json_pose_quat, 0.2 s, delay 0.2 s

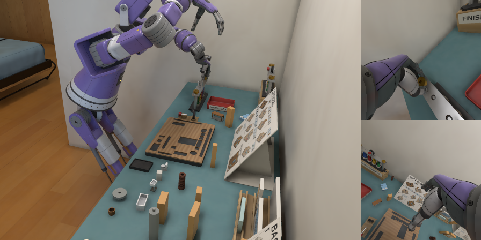R 463 -26 1304, 0 0 -100, 100 0 0, 96, tips 15 -12 123, 21 106 124, 4 106 125, -13 107 122. L 398 450 922, 0 0 -100, -28 -96 1, 23, tips 16 -27 124, 23 -65 125, 6 -66 124, -10 -41 64. Base. Camera 676 -1297 1552, -20 86 -47, 96 26 6
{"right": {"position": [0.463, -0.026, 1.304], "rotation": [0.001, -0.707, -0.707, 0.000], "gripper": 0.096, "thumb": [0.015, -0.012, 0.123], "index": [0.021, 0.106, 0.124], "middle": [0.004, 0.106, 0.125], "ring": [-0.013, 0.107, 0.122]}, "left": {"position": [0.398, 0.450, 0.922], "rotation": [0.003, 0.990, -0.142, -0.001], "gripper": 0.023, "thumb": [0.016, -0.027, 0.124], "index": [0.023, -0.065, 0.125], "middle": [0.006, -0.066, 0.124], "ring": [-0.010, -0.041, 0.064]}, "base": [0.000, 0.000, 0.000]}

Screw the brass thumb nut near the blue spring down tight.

{"right": {"position": [0.462, -0.026, 1.304]}, "left": {"position": [0.398, 0.451, 0.921], "rotation": [0.003, 0.862, -0.507, -0.001], "gripper": 0.007, "thumb": [0.017, -0.050, 0.117], "index": [0.022, -0.055, 0.122], "middle": [0.006, -0.055, 0.120], "ring": [-0.010, -0.041, 0.060]}}
